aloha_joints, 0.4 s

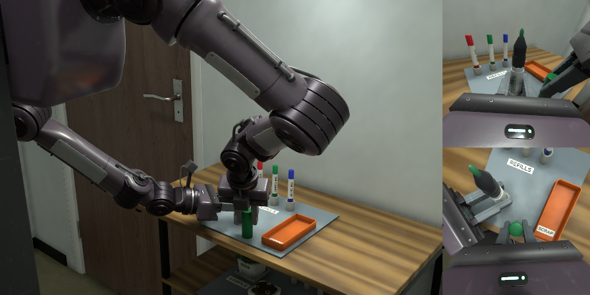R joints 19 51 -61 99 -29 -41 -103, 431 -192 54, 37 11 -92, 30 -95 0, 25. L joints 16 1 -68 46 17 23 -154, 486 -151 57, 67 -72 -17, -73 -68 -1, 23. Torso joints 945. Base. Camera -541 -726 639, 80 50 -34, 52 -85 -1
[0.283, 0.016, -1.179, 0.800, 0.302, 0.394, -2.696, 0.21, 0.335, 0.885, -1.059, 1.731, -0.512, -0.713, -1.798, 0.23, 0.945, 0.000, 0.000, 0.000]

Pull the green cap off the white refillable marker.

[0.283, 0.015, -1.179, 0.799, 0.302, 0.394, -2.696, 0.00, 0.336, 0.885, -1.058, 1.730, -0.514, -0.712, -1.796, 0.38, 0.945, 0.000, 0.000, 0.000]
